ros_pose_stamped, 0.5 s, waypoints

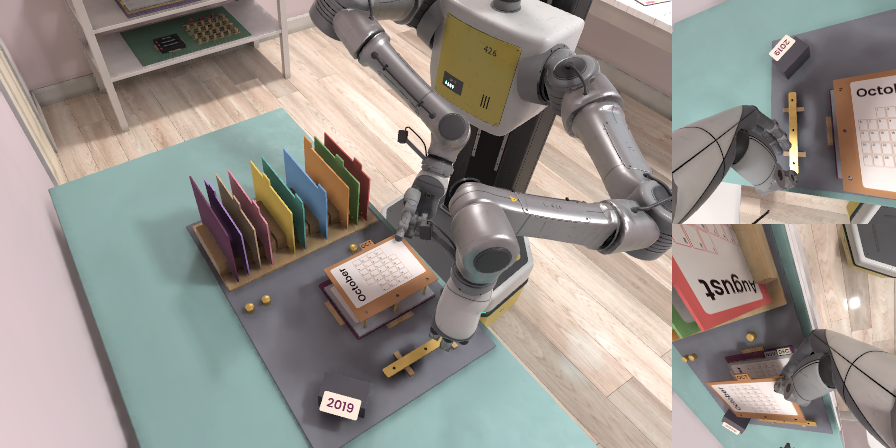R 566 212 75, 89 43 -15, -10 -14 -99, 0, tips 18 46 133, 18 58 135, 7 48 68, -11 47 60. L 634 402 94, -51 -23 -83, -75 -36 56, 32, tips 15 -27 134, 25 -75 135, 7 -75 135, -11 -44 71. Base. Camera 1092 633 853, -43 -51 -75, -77 64 1
right_pose: {position: {x: 0.5665, y: 0.2120, z: 0.0752}, orientation: {x: -0.658, y: 0.377, z: -0.371, w: 0.536}}
right_gripper: {position: 0.0000}
right_thumb: {thumb_x: 0.0179, thumb_y: 0.0460, thumb_z: 0.1332}
right_index: {index_x: 0.0179, index_y: 0.0579, index_z: 0.1354}
right_middle: {middle_x: 0.0068, middle_y: 0.0484, middle_z: 0.0681}
right_ring: {ring_x: -0.0108, ring_y: 0.0470, ring_z: 0.0600}
left_pose: {position: {x: 0.6344, y: 0.4016, z: 0.0939}, orientation: {x: 0.809, y: -0.511, z: -0.161, w: 0.243}}
left_gripper: {position: 0.0322}
left_thumb: {thumb_x: 0.0146, thumb_y: -0.0265, thumb_z: 0.1343}
left_index: {index_x: 0.0254, index_y: -0.0751, index_z: 0.1351}
left_middle: {middle_x: 0.0066, middle_y: -0.0747, middle_z: 0.1353}
left_ring: {ring_x: -0.0108, ring_y: -0.0436, ring_z: 0.0712}
base: {forward: 0.0000, left: 0.0000, turn_left: 0.000}

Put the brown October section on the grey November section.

right_pose: {position: {x: 0.5666, y: 0.2120, z: 0.0682}, orientation: {x: -0.658, y: 0.377, z: -0.371, w: 0.537}}
right_thumb: {thumb_x: 0.0209, thumb_y: 0.0840, thumb_z: 0.1106}
right_index: {index_x: 0.0278, index_y: 0.0130, index_z: 0.1034}
right_middle: {middle_x: 0.0068, middle_y: 0.0484, middle_z: 0.0679}
right_ring: {ring_x: -0.0108, ring_y: 0.0470, ring_z: 0.0601}
left_pose: {position: {x: 0.6345, y: 0.4017, z: 0.0938}, orientation: {x: 0.809, y: -0.511, z: -0.161, w: 0.243}}
left_gripper: {position: 0.0324}
left_thumb: {thumb_x: 0.0145, thumb_y: -0.0264, thumb_z: 0.1339}
left_index: {index_x: 0.0254, index_y: -0.0753, index_z: 0.1352}
left_middle: {middle_x: 0.0066, middle_y: -0.0755, middle_z: 0.1354}
left_ring: {ring_x: -0.0108, ring_y: -0.0440, ring_z: 0.0714}
base: {forward: -0.0001, left: -0.0001, turn_left: 0.000}
